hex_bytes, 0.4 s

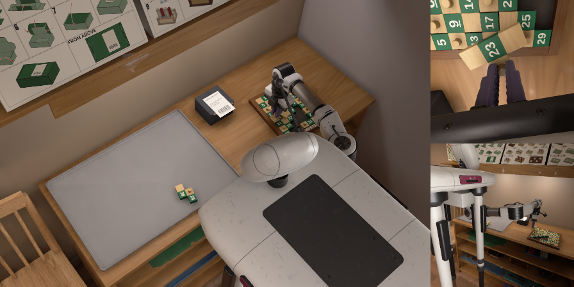R 276 1501 1198, 0 100 -1, 69 0 -73, 11. Base. Camera 1593, 2 82 57, 100 -3 0

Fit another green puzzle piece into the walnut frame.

BC290B8947F4809BC0FEE800800800
